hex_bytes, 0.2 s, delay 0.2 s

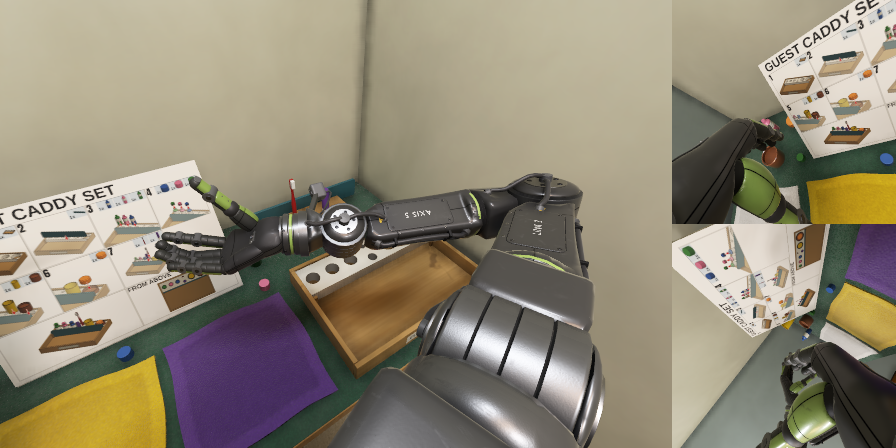R -209 256 322, -80 -60 -8, -60 80 -3, 96, tips 15 -12 123, 21 106 124, 4 106 125, -13 107 122, -28 104 102. L -478 335 172, 0 100 0, 79 0 -61, 96, tips 15 12 123, 21 -106 124, 4 -106 125, -13 -107 122, -28 -104 102. Base. Head -52 40. Camera 573, 0 64 76, 100 0 0

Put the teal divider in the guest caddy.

95584077185EB0F9F8000800800800800800800800800800800800800800800800800800800800800800000800800800800800800800800800800800800800800800800800800800800
